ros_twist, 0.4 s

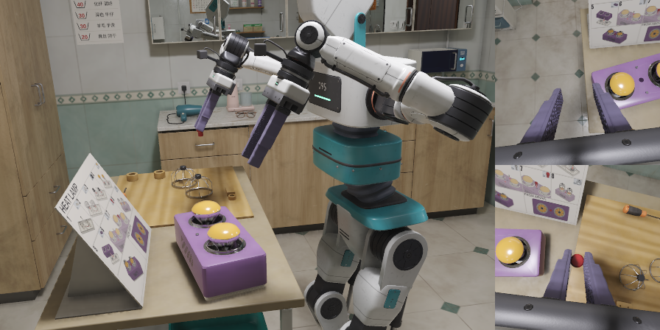R 476 -156 318, 47 -4 -88, -8 -100 0, 20. L 470 335 354, 50 -4 -86, -9 -100 0, 50. Base. Camera 744 1204 625, -28 -91 -30, -95 30 -4

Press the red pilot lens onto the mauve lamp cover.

right_twist: {linear: {x: 0.036, y: 0.191, z: 0.050}, angular: {x: 0.00, y: -0.01, z: 0.69}}
right_gripper: {position: 0.000}
left_twist: {linear: {x: 0.000, y: 0.000, z: 0.000}, angular: {x: 0.00, y: 0.00, z: 0.00}}
left_gripper: {position: 0.050}
cmd_vel: {linear: {x: 0.000, y: 0.000}, angular: {z: 0.000}}
